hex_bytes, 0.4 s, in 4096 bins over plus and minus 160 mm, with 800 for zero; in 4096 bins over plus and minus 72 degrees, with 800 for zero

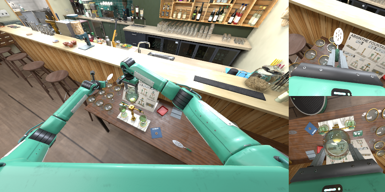R -96 512 516, 0 100 0, -89 0 45, 74. L -349 562 669, 16 52 84, 98 0 -18, 11. Base. Camera 929, 0 75 67, 100 0 0

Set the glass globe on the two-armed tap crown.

92981191E8008008006A0800800800800800800FF8800800800
